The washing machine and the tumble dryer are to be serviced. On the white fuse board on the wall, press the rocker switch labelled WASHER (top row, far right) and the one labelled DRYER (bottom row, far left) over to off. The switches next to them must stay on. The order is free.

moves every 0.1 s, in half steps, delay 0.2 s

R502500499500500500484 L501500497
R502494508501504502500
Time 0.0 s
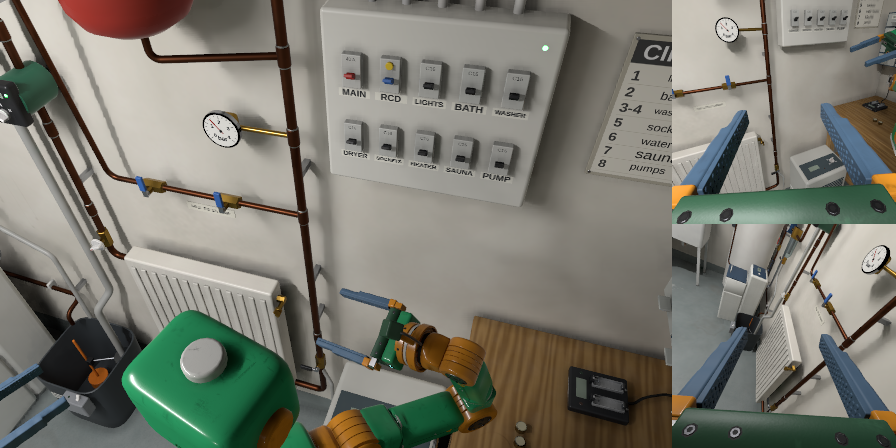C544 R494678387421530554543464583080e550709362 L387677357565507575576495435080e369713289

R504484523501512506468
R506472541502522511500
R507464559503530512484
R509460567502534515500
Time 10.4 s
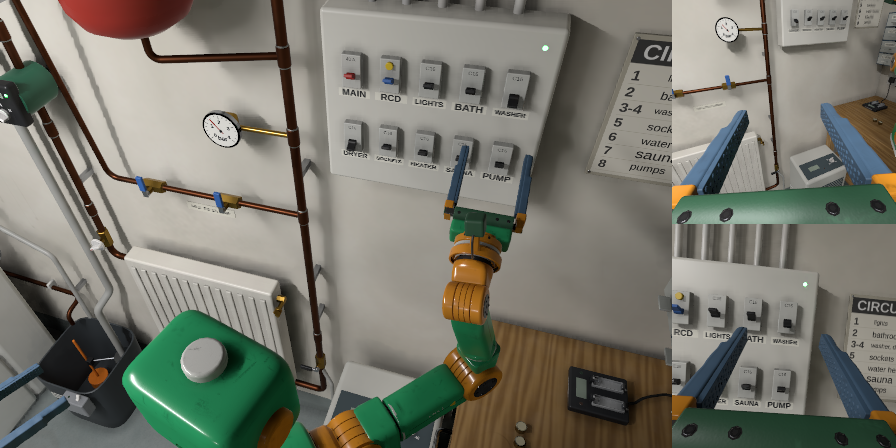C544 R559619417530467589595500468080e550689366 L387677357565507575576494435080e369713289

done
